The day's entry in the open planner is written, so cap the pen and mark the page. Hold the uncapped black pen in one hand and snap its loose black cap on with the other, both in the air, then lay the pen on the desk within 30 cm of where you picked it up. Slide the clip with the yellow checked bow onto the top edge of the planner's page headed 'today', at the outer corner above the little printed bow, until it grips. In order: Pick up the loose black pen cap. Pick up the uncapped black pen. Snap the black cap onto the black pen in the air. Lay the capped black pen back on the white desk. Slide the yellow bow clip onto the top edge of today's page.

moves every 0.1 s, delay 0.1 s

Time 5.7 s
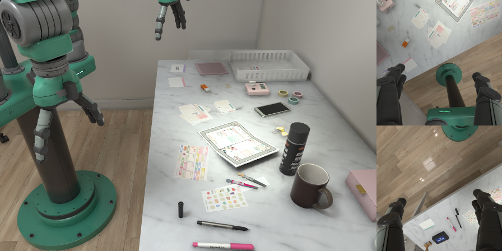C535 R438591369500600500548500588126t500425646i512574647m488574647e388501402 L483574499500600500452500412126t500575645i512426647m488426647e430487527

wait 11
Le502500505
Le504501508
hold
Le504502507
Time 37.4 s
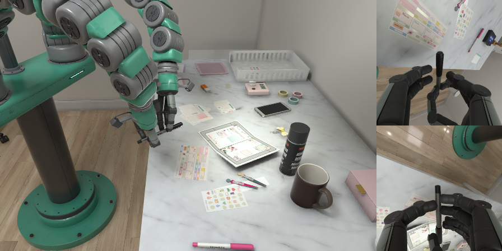C535 R471624409502595530448476582003t500488629i512508630m488508631e419527410 L484618417500583444535447423026t500522645i512478647m488480647e444535498

L505498504500500499500
L505499503501498497500
Rm500486489 L503500501501496494500
L502501500501494489500
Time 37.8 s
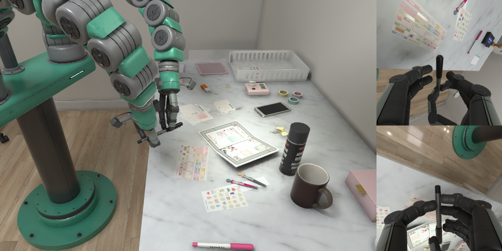C535 R471624409502595530448476582003t500488629i512508630m488508631e419527410 L486618418504583444534446423026t500522645i512479647m488479647e444533499

L501500500501492486500
L501499499501492486500
L502500499501492486500e485484488
L500499497500494489500e483486483
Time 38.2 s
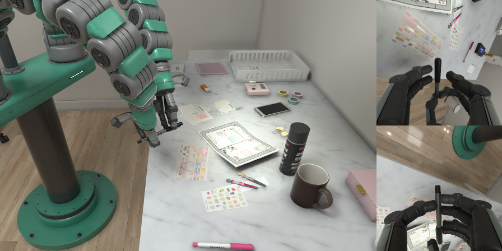C535 R471624409502595530448476582003t500488629i512508630m488508631e419527410 L488618418524581447532442425026t500522645i512479647m488479647e441527499

L499499498500496493500e482488481
L501504503501497495500e485494483
L502504503
hold
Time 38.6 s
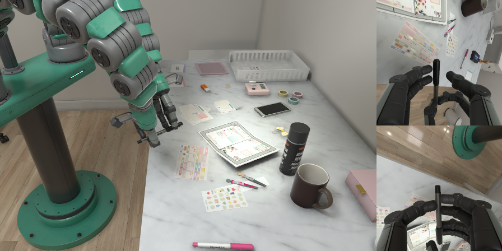C535 R471624409502595530448476582003t500488629i512508630m488508631e419527410 L488618418538578450529439427026t500522645i512479647m488479647e433522490

hold
hold
L502502503500498501500
L504502506499497502500
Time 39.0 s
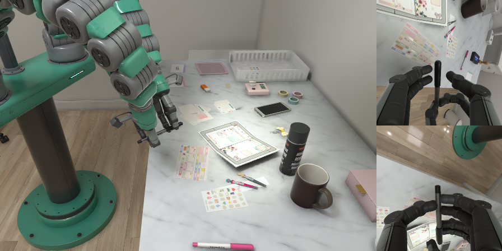C535 R471624409502595530448476582003t500488629i512508630m488508631e419527410 L488619418538578450530439427026t500522645i512479647m488479647e433523491

hold
hold
hold
Lt500495500i500505500m500505500
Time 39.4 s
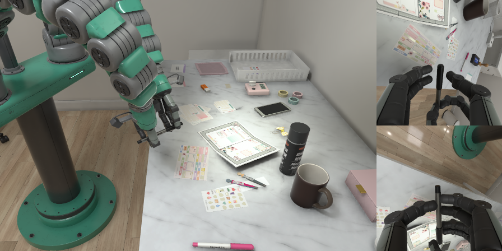C535 R471624409503595530448476582003t500488629i512508630m488508631e419527410 L489619420538578450533438428026t500522645i512479647m488479647e434523492

hold
Lt500495500i500505500m500506500
Lt500495500i500505500m500506500
Lt500495500i500505500m500506500
